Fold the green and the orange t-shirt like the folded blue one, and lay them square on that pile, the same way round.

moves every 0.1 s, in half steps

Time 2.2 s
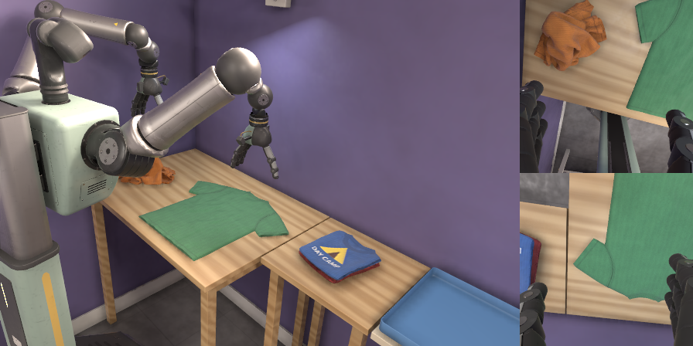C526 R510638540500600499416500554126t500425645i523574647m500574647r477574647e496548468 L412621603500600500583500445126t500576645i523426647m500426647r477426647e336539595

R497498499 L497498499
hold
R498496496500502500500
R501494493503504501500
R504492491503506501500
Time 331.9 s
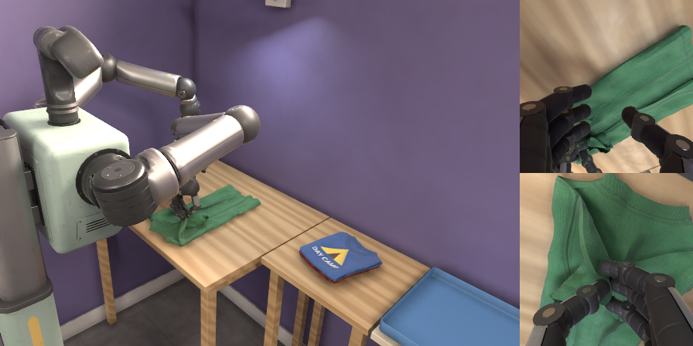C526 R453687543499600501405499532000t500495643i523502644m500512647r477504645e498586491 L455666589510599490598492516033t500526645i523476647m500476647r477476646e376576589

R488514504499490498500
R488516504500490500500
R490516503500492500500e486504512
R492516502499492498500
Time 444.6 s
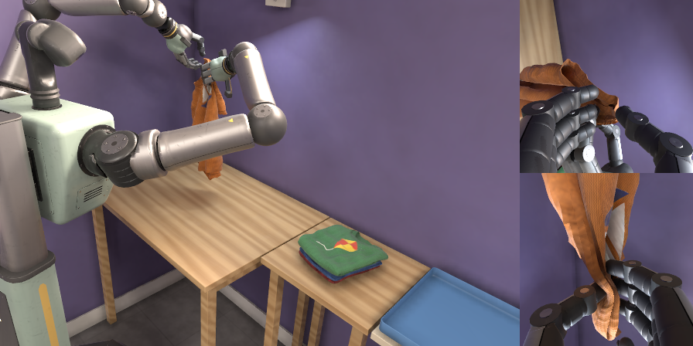C526 R467579597449541576417501444002t500493642i523508645m500513646r477508645e513579472 L456564596546562564556424533020t500520645i523482647m500482647r477481646e349527557

Lt500501500i500499500m500499500
Lt500503500i500496500m500497500r500486502
Lt500503500m500497500r500486502
Lm500497500r500486502
L496502497t500501500i500500499m500499500r500488503
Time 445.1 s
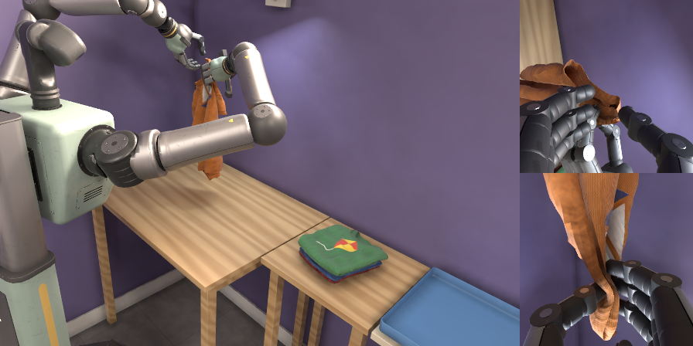C526 R467579597449540576417501444002t500493642i523508645m500513646r477508645e513579472 L456564596546562564556424533026t500523645i523478647m500479647r477472647e349527557

L494496496t500503500i500498500m500498500r500496501
L487492497t500502500r500507499
L479488495t500504500i500496500m500497500
L473484491t500501500i500499500m500499500r500508499
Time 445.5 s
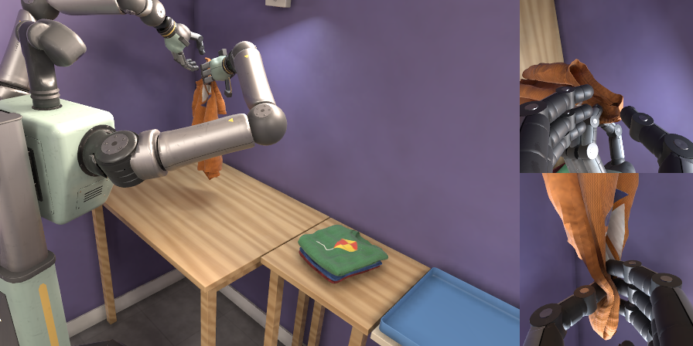C526 R467579597449541576417500444002t500493642i523507644m500513646r477508645e513579472 L454563595546562564556424533030t500525645i523477647m500477647r477472647e348527557

L470482488t500503500i500497500m500497500r500502499
L468484489t500501500i500499500m500499500r500502500
R496498497 L467488492t500504500i500496500m500496500r500497500
R498496496 L470492495t500500499i500499500m500499500r500501500
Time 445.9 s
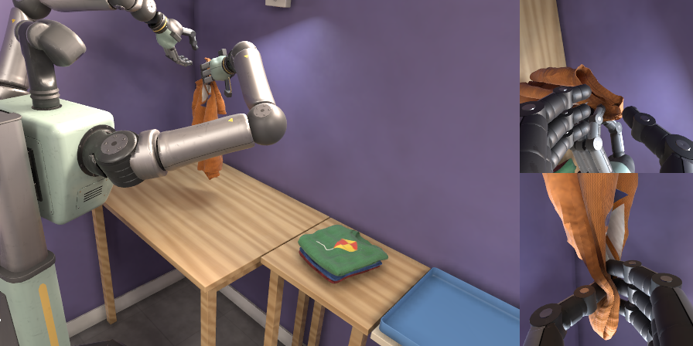C526 R467579597449541576417500444002t500493642i523507644m500513646r477508645e513579472 L448560593546561564556424533035t500527645i523475647m500475647r477475647e342525556

R500492496500498500500 L473496496499500498500t500503500i500497500m500497500r500497500
R504488494502496499500 L476500496497502499500t500500499i500501500m500500499r500500499
R504486491502494499500 L476504501495502498500t500504500i500497500m500497500r500496500
R504482489501494497500 L475508504492502497500t500501500i500499500m500499500r500499500
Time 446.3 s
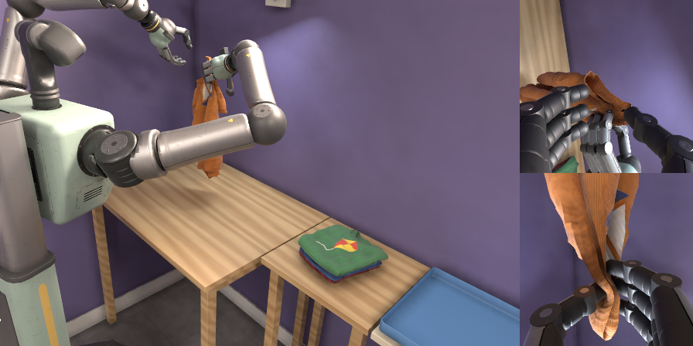C526 R468577595447540575419501442002t500493642i523507644m500513646r477508645e513579471 L443561593547562562556424534038t500529645i523473647m500473646r477473647e337525559

R505480488501494497500 L473510504491504496500t500504500i500496500m500496500r500496500
R506478486502492499500 L472512503489506496500t500501500i500499500m500499500r500499500
R508478485502492499500 L473516504487506496500t500504500i500497500m500497500r500497500
R511476486501492497500 L476518505486506494500t500501500i500499500m500499500r500499500
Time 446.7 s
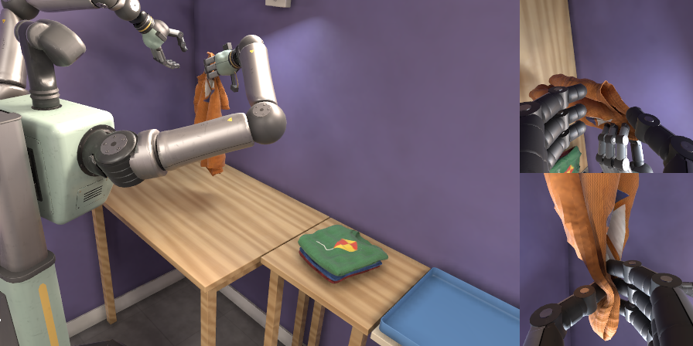C526 R470573593444540572422502438002t500493642i523507644m500513646r477508645e513577471 L438564594552565555554425538043t500531645i523470647m500470646r477470647e329528565

R510474484501490497500i500498500 L474518506484506495500t500503500i500497500m500497500r500497500
R510474484501490497500 L471520505483508493500t500501500i500499500m500499500r500499500
R508474485501490497500t500507497 L474522506483508493500t500503500i500497500m500497500r500497500
R510474484501490497500 L475522508481508494500t500501500i500499500m500499500r500499500
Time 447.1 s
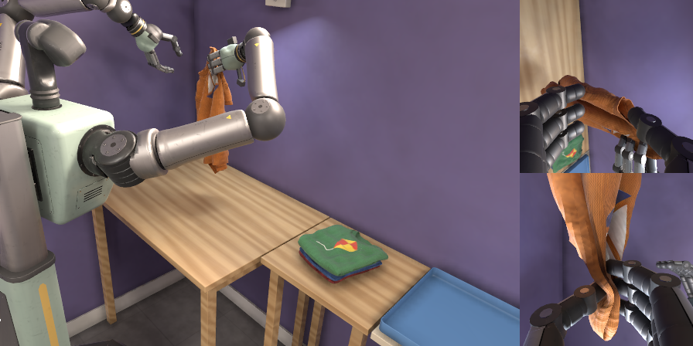C526 R473568589439541568427504432002t500493642i523507645m500513647r477508645e512575471 L434568595558569544553427544047t500533645i523468647m500469646r477468647e320533574

R512474483503490496500e493482499 L475522508481508494500t500503500i500497500m500497500r500497500
R512476483501492497500i500497499 L476522505481508494500t500501500i500499500m500499500r500499500
R508474485501492497500t500507497 L478520504483508493500t500503500i500497500m500497500r500497500
R506476486501492497500 L479518506485508492500t500501500i500499500m500499500r500499500e464532527
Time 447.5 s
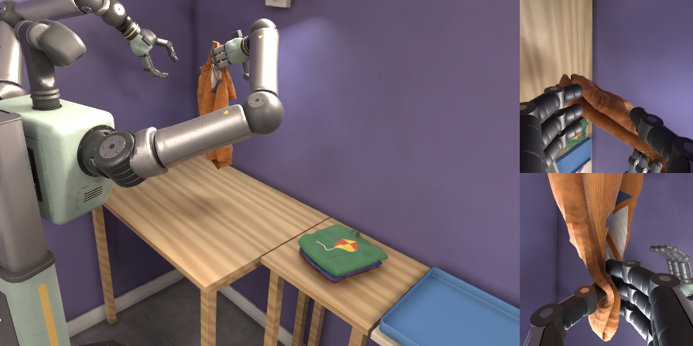C526 R476562586435541564432506427002t500493642i523507645m500513647r477508645e510571471 L429573596564571531552431550051t500535645i523466647m500467646r477466647e311541581

R507480487502492499500r500498499 L480518505486506494500t500503500i500497500m500497500r500497500
R507480487502492499500m500492497 L482516504487506496500t500501500i500499500m500499500r500499500
R488504504499502498500 L496500500500500500500t500503500i500497500m500497500r500497500
R484510508 Li500498500r500498500
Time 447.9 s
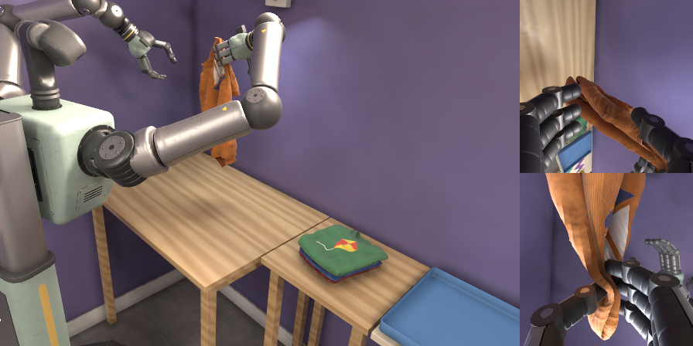C526 R477560585434541562434507425002t500493642i523506645m500513647r477508644e510569471 L428574597565571528552432552054t500536645i523465647m500465646r477465647e309543582

Rr500498500
hold
hold
hold
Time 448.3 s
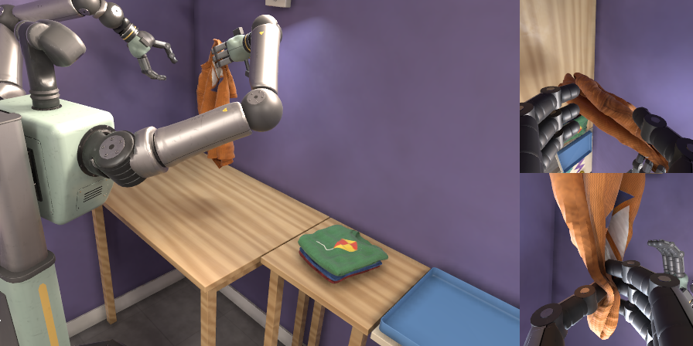C526 R477561585434541563433507426002t500493642i523506645m500513647r477507645e510570471 L428574597565571528552432552057t500538645i523463647m500463646r477463647e309543582

Rt500508497
hold
hold
Rm500491497r500498499
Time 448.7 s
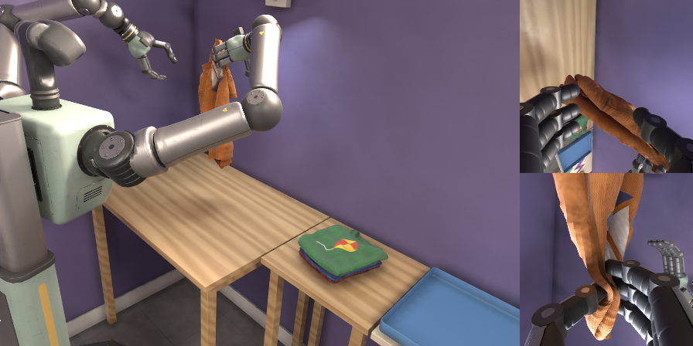C526 R477561585434541563433507426002t500494643i523507645m500513647r477507645e510570471 L428574597565571528552432552057t500538645i523463647m500463646r477463647e309543582

Ri500497499
hold
hold
hold
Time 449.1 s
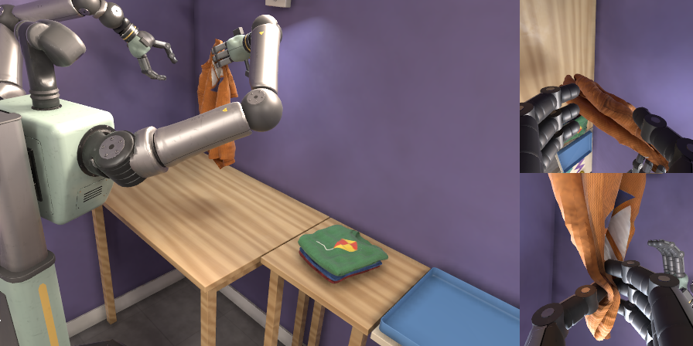C526 R477561585434541563433507426002t500494643i523506645m500513647r477507645e510570471 L428574597565571528552432552057t500538645i523463647m500463646r477463647e309543582

hold
hold
hold
hold
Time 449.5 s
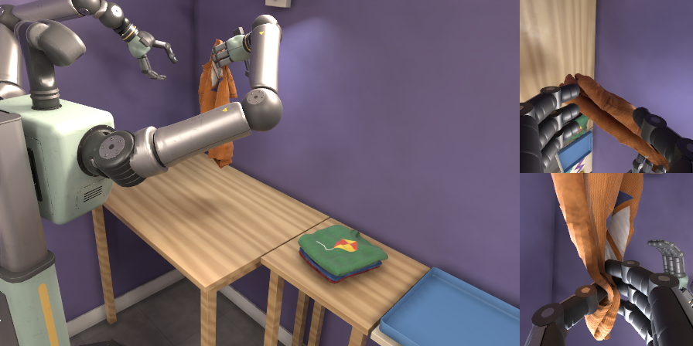C526 R477561585434541563433507426002t500494643i523506645m500513647r477507645e510570471 L428574597565571528552432552057t500538645i523463647m500463646r477463647e309543582

hold
hold
hold
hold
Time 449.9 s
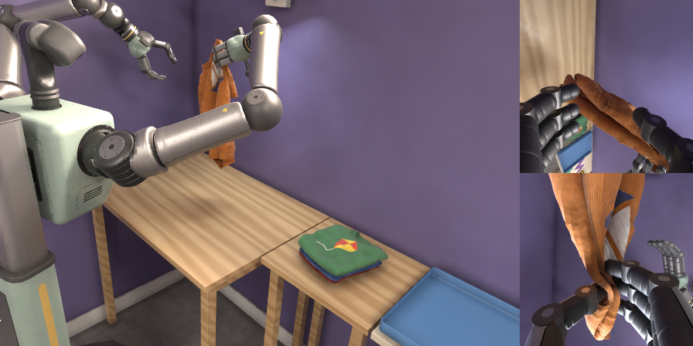C526 R477561585434541563433507426002t500494643i523506645m500513647r477507645e510570471 L428574597565571528552432552057t500538645i523463647m500463646r477463647e309543582

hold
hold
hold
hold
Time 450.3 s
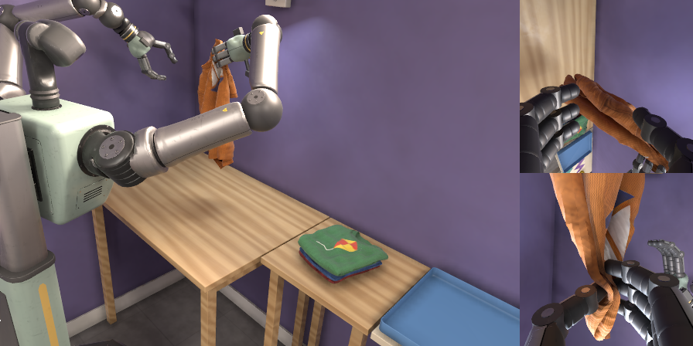C526 R477561585434541563433507426002t500494643i523506645m500513647r477507645e510570471 L428575597565571528552432552057t500538645i523463647m500463646r477463647e309543582

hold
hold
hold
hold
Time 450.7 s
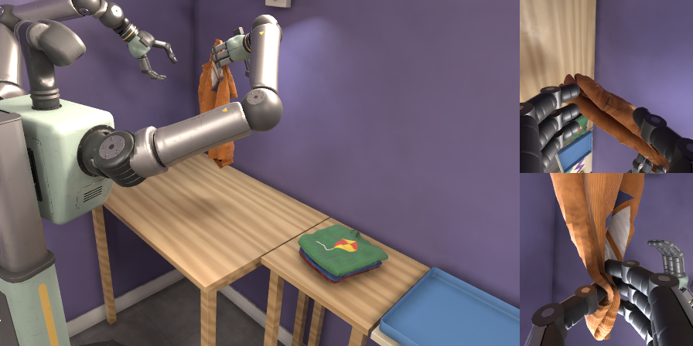C526 R477561585434541563433507426002t500494643i523506645m500513647r477507645e510570471 L428575597565571528552432552057t500538645i523463647m500463646r477463647e309543582

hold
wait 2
B497493500
B491480500
B485467500
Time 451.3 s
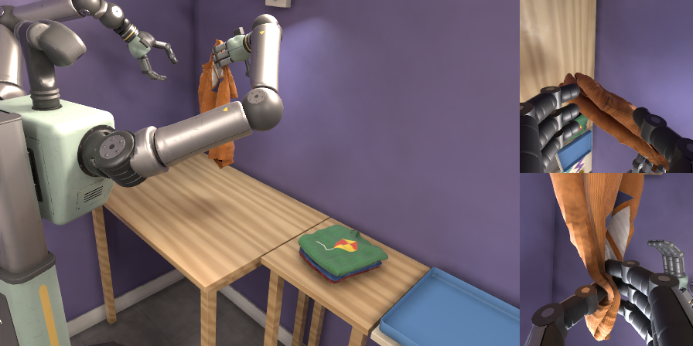C526 R477561584435542563433507426002t500494643i523506645m500513647r477507645e512570468 L429575595565571527552432552057t500538645i523463647m500463646r477463647e311543579

B482461500
B483463499
B488475499
hold
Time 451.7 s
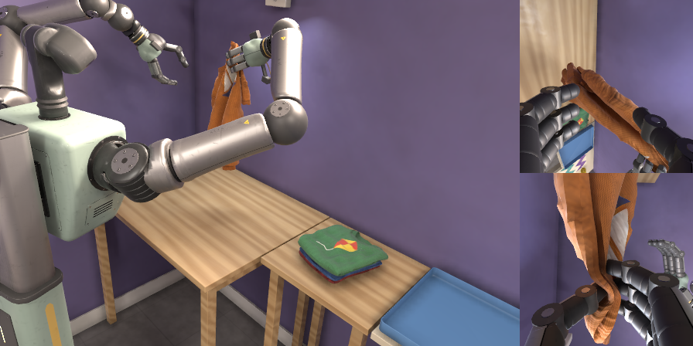C526 R491561566434540564433507426002t500494643i523506645m500513647r477507645e522570454 L442574578565571528553432551057t500538645i523463647m500463646r477463647e321543566

hold
hold
R494498501500500500500
hold
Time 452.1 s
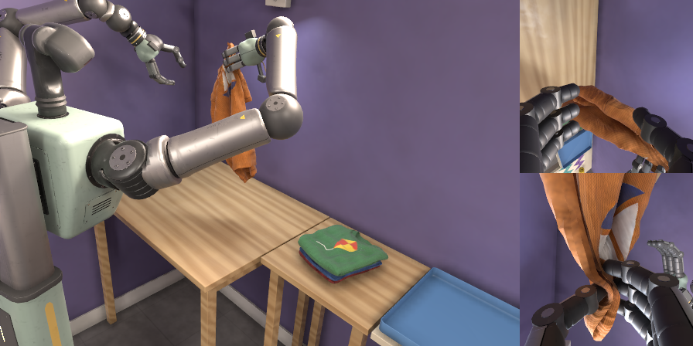C526 R486561572434542563433507426002t500494643i523506645m500513647r477507645e522570456 L438575583565571527551432552057t500538645i523463647m500463646r477463647e320543567

hold
hold
hold
hold
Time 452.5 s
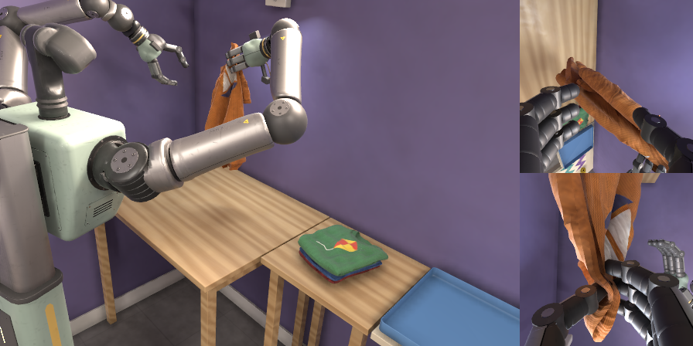C526 R489561568434541563433507426002t500494643i523506645m500513647r477507645e522570455 L441574580565571528552432551057t500538645i523463647m500463646r477463647e321543566

hold
hold
hold
hold
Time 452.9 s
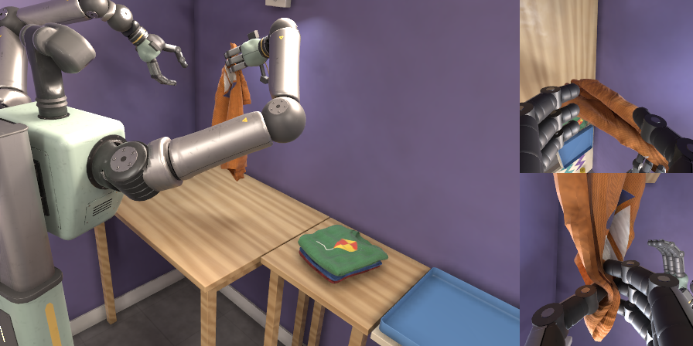C526 R489561569434541563433507426002t500494643i523506645m500513647r477507645e522570455 L440575581565571528552432552057t500538645i523463647m500463646r477463647e321543566

hold
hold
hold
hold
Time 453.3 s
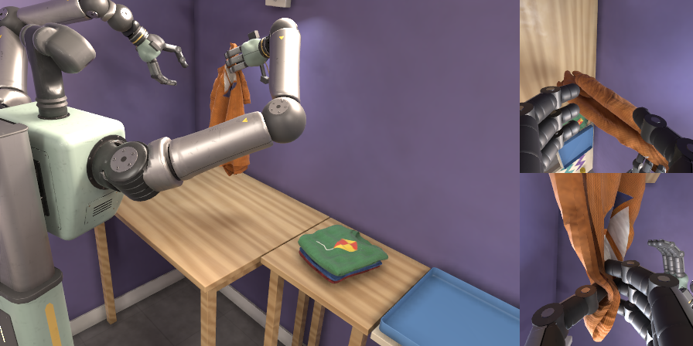C526 R489561569434541563433507426002t500494643i523506645m500513647r477507645e522570455 L440575581565571528552432552057t500538645i523463647m500463646r477463647e321543566

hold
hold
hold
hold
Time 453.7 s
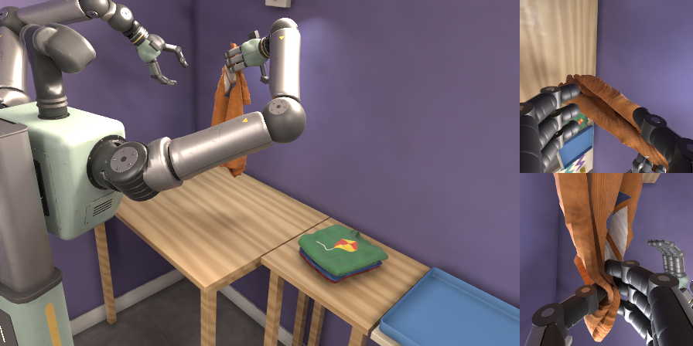C526 R489561569434541563433507426002t500494643i523506645m500513647r477507645e522570455 L440575580565571528552432551057t500538645i523463647m500463646r477463647e321543566

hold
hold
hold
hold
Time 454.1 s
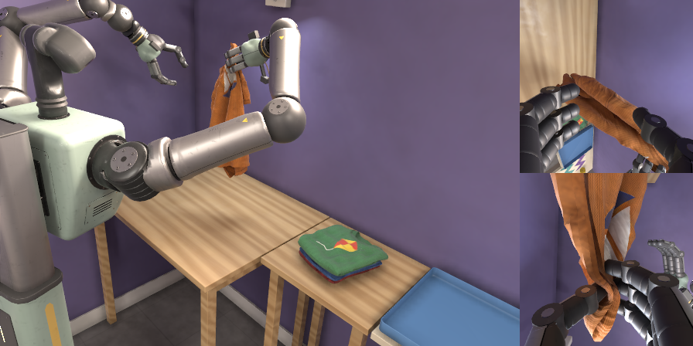C526 R489561569434541563433507426002t500494643i523506645m500513647r477507645e522570455 L440575580565571528552432551057t500538645i523463647m500463646r477463647e321543566

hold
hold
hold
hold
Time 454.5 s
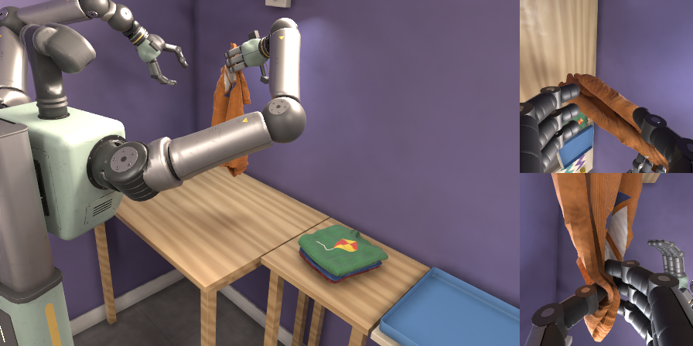C526 R489561569434541563433507426002t500494643i523506645m500513647r477507645e522570455 L440575581565571528552432552057t500538645i523463647m500463646r477463647e321543566

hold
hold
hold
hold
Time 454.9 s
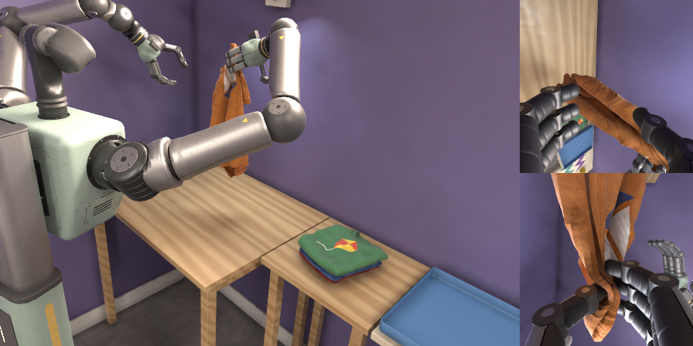C526 R489561569434541563433507426002t500494643i523506645m500513647r477507645e522570455 L440575580565571528552432551057t500538645i523463647m500463646r477463647e321543566

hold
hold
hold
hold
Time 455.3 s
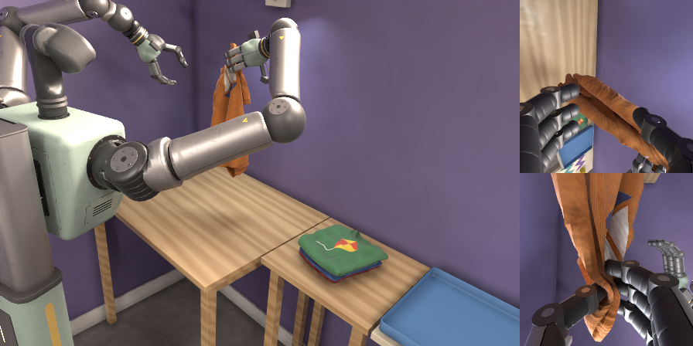C526 R489561569434541563433507426002t500494643i523506645m500513647r477507645e522570455 L440575580565571528552432551057t500538645i523463647m500463646r477463647e321543566

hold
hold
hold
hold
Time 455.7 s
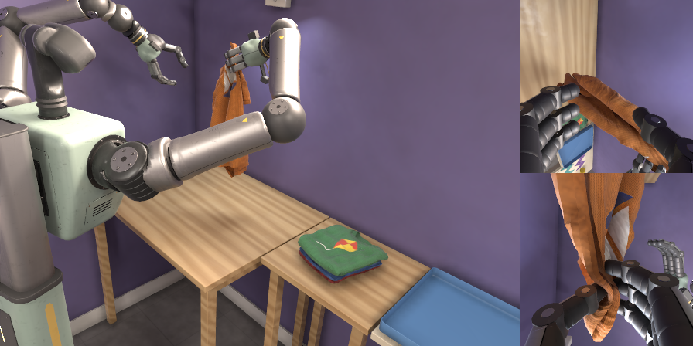C526 R489561569434541563433507426002t500494643i523506645m500513647r477507645e522570455 L440575580565571528552432551057t500538645i523463647m500463646r477463647e321543566

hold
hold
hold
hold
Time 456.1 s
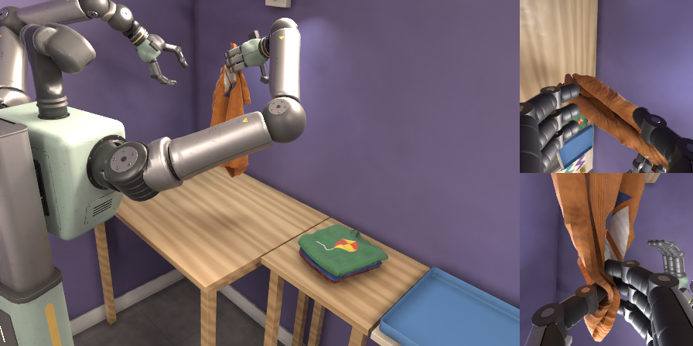C526 R489561569434541563433507426002t500494643i523506645m500513647r477507645e522570455 L440575580565571528552432551057t500538645i523463647m500463646r477463647e321543566

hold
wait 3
L500500500497502499500t500502500i500498500m500498500r500498500
L502500504492504497500
L507500510487506496500t500503500i500498500r500498500
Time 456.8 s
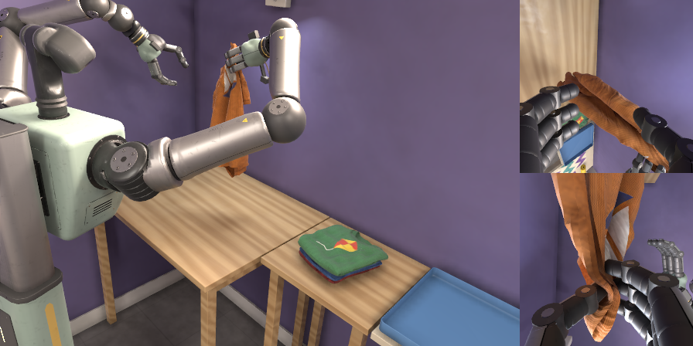C526 R489561569434541563433507426002t500494643i523506645m500513647r477507645e522570455 L441575581566571525552433553059t500539645i523462647m500462646r477462647e321544567

L511502517481508494500
L514504520474510493500i500498500m500498500r500498500
L517506521469512491500t500502500
L521506523466512490500
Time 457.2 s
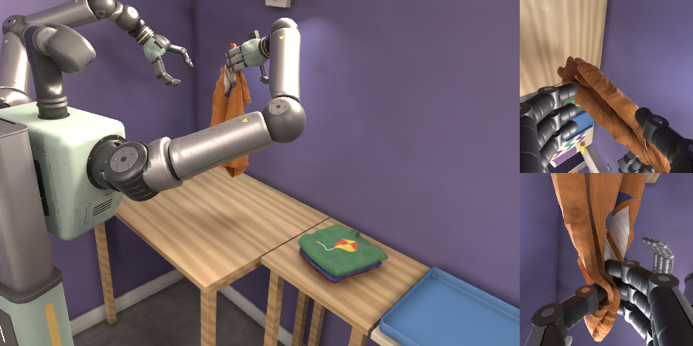C526 R489561569434541563433507426002t500494643i523506645m500513647r477507645e522570455 L445576585571570507553441560063t500541645i523461647m500460646r477460647e322550573

L521506525466512490500i500499500r500499500
L522506522466514490500t500502500i500498500m500499500r500498500
L521508521467514492500m500498500
L520508521470512495500
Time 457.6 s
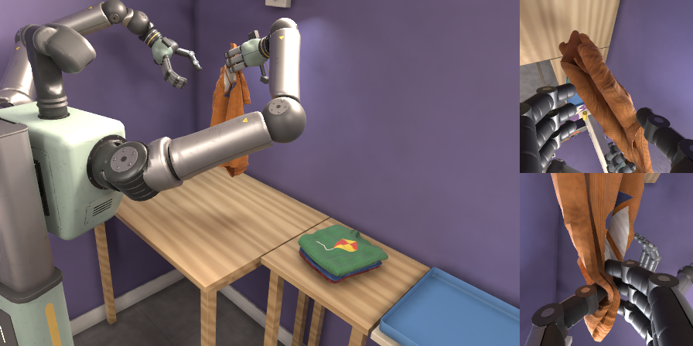C526 R489561569434541563433507426002t500494643i523506645m500513647r477507645e522570455 L450577589575564482556454569065t500542645i523459647m500459646r477459647e326558580

L519508520473510496500
L520508513477510498500t500502500i500499500m500499500r500499500
L521508510478510500500m500499500
L524510508477510503500i500498500r500499500
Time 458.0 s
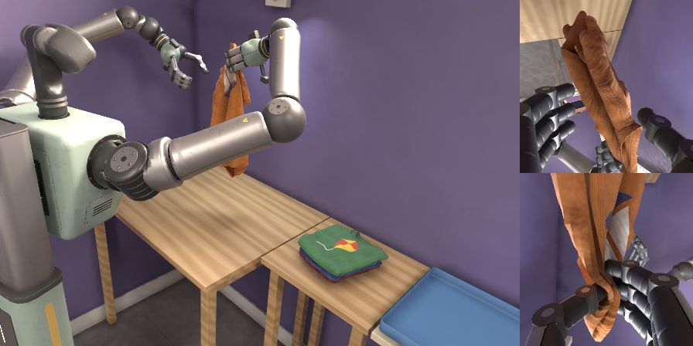C526 R489561569434541563433507426002t500494643i523506645m500513647r477507645e522570455 L455579593573558464561467572068t500543645i523458647m500458646r477458647e334563584

L528512506478508504500m500499500r500499500
L530512503478508504500t500501500m500498500r500498500
L530512501478510504500t500502500i500499500
L529510499478510504500i500499500
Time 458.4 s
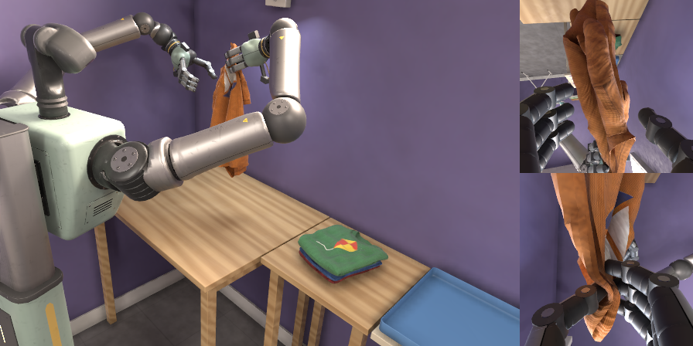C526 R489561569434541563433507426002t500494643i523506645m500513647r477507645e522570455 L462581594568553449567482572070t500544645i523457647m500457646r477457647e347565584

L528512497480508505500r500499500
L525510496482508504500i500499500m500499500r500499500
L519508497487506504500t500501500i500499500
L513506498490504503500m500499500r500499500
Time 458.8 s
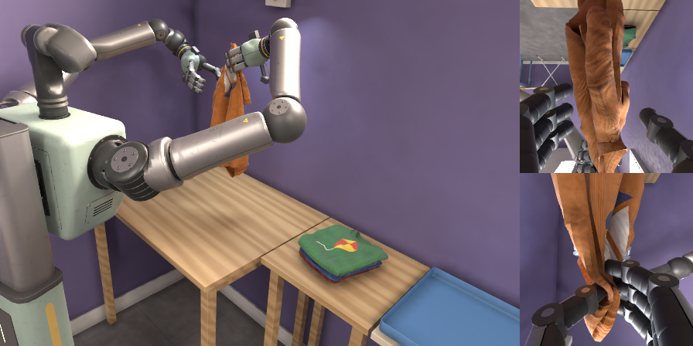C526 R489561569434541563433507426002t500494643i523506645m500513647r477507645e522570455 L468584594563548439572494569072t500546645i523456647m500456646r477456647e360566583

L505502497494502501500i500499500r500499500
hold
L496498497500500500500
hold
hold
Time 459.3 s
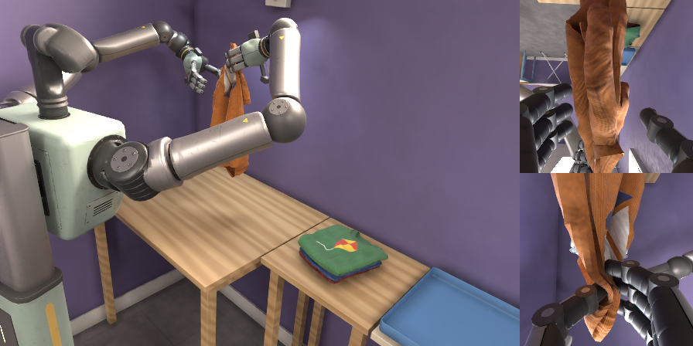C526 R489561569434541563433507426002t500494643i523506645m500513647r477507645e522570455 L469584594561547436573497568073t500546645i523456647m500456646r477456647e362567582

hold
hold
hold
L498498496
hold
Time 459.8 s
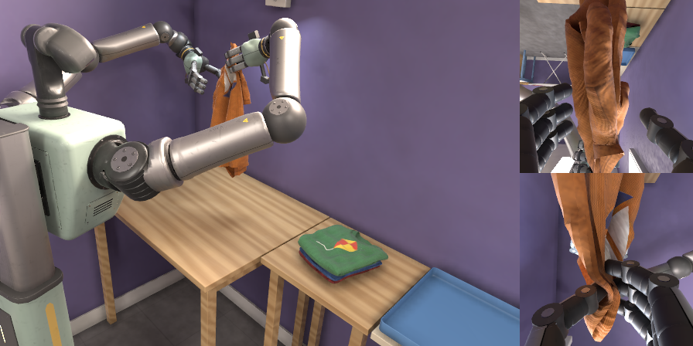C526 R489561569434541563433507426002t500494643i523506645m500513647r477507645e522570455 L469584593561547437573497568073t500546645i523456647m500456646r477456647e363567582

hold
hold
L498500492t500498500i500501500m500501500r500501500
L502502486t500494500i500503500m500503500r500503500
L507504479t500497500
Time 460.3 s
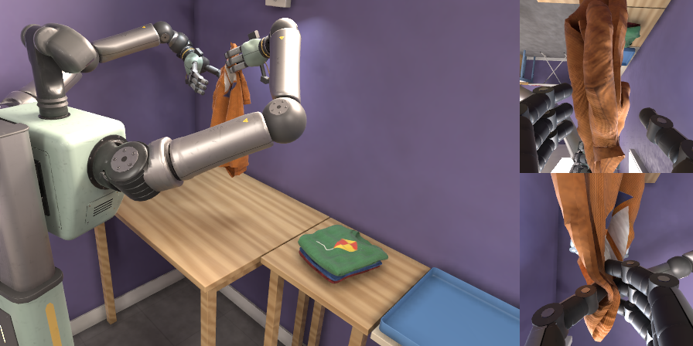C526 R489561569434541563433507426002t500494643i523506645m500513647r477507645e522570455 L470585592561547437573497568071t500545645i523456647m500456646r477456647e362567582

L511504472t500497500i500502500r500502500
L511506472t500492500i500504500m500505500r500505500
L510506475t500497500i500503500m500503500r500503500
L510506479t500498500i500502500m500501500r500501500
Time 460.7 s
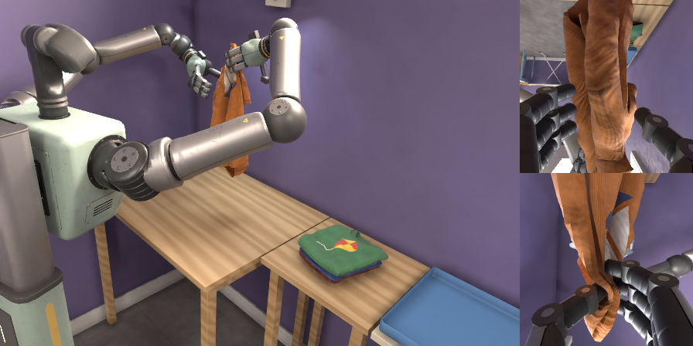C526 R489561569434541563433507426002t500494643i523506645m500513647r477507645e522570455 L473586587561547437573497568061t500539645i523460647m500461646r477460647e362569583

L510506484t500494500i500504500m500504500r500504500
L510506484t500500501i500501500m500500501r500501500
L508508485t500496500i500502500m500502500r500502500
L506508486t500502500i500501500r500501500
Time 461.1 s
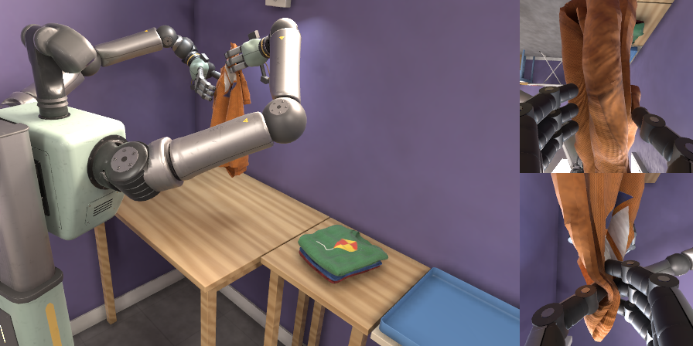C526 R489561569434541563433507426002t500494643i523506645m500513647r477507645e522570455 L476588584561547437573497568058t500537645i523462647m500462647r477462647e363571583

L505508488t500501500i500502500m500502500r500502500
L504504491t500501500
L501502493
hold
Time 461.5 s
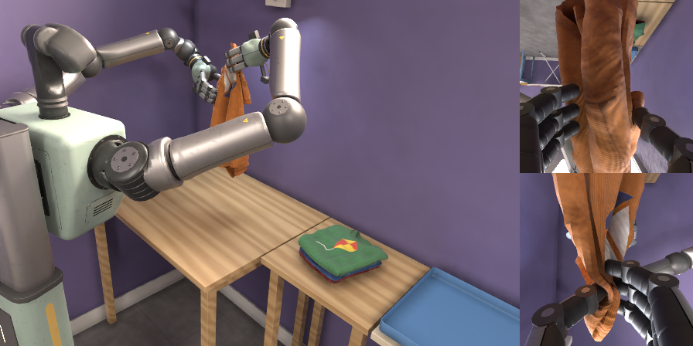C526 R489561569434541563433507426002t500494643i523506645m500513647r477507645e522570455 L478589582561547437573496568057t500537645i523463647m500463647r477464647e364572584

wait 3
Lt500496500i500502500m500502500r500502500
Lt500499500r500501500
Lt500497500r500501500
Lt500492498i500505499m500505499r500505499
Lt500498500i500501500m500501500r500501500
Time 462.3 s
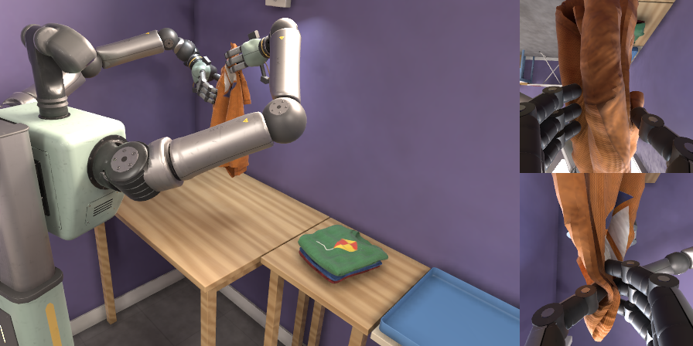C526 R489561569434541563433507426002t500494643i523506645m500513647r477507645e522570455 L478589582561547437573497568051t500534645i523466647m500466647r477465646e364572584

Lt500495500i500503500m500503500r500503500
Lt500491498i500506499m500506499r500505499
Lt500486497i500508499m500508499r500508499
Li500507499m500507499r500507499
